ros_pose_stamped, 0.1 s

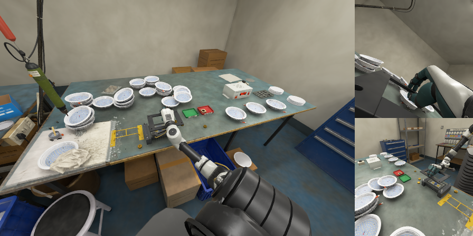R 584 -453 134, 75 -38 -55, 49 -24 84, 7, tips 15 32 124, 24 54 125, 6 54 124, -10 43 55, -22 42 51. Base. Head -45 38. Camera 89 -66 643, 51 -55 -66, -70 -71 5
pose: {position: {x: 0.5845, y: -0.4535, z: 0.1336}, orientation: {x: 0.748, y: 0.463, z: 0.248, w: 0.406}}
gripper: {position: 0.0069}
thumb: {thumb_x: 0.0152, thumb_y: 0.0318, thumb_z: 0.1243}
index: {index_x: 0.0238, index_y: 0.0535, index_z: 0.1252}
middle: {middle_x: 0.0064, middle_y: 0.0539, middle_z: 0.1244}
ring: {ring_x: -0.0100, ring_y: 0.0432, ring_z: 0.0555}
little: {little_x: -0.0220, little_y: 0.0420, little_z: 0.0506}
base: {forward: 0.0000, left: 0.0000, turn_left: 0.000}
head: {pan: -0.784, tilt: 0.662}

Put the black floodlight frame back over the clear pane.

pose: {position: {x: 0.6007, y: -0.4272, z: 0.1108}, orientation: {x: 0.743, y: 0.474, z: 0.252, w: 0.400}}
gripper: {position: 0.0000}
thumb: {thumb_x: 0.0173, thumb_y: 0.0535, thumb_z: 0.1168}
index: {index_x: 0.0214, index_y: 0.0430, index_z: 0.1210}
middle: {middle_x: 0.0058, middle_y: 0.0482, middle_z: 0.1217}
ring: {ring_x: -0.0104, ring_y: 0.0426, ring_z: 0.0557}
little: {little_x: -0.0214, little_y: 0.0416, little_z: 0.0509}
base: {forward: 0.0000, left: -0.0001, turn_left: 0.000}
